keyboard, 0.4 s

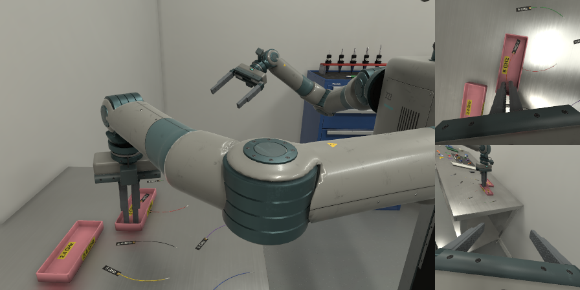R 35 245 1141, -69 49 -54, -70 -25 67, 128. L -198 404 582, -9 99 12, 95 5 30, 8. Camera 425, 0 36 93, 100 0 0

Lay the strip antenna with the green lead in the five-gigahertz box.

L> r5
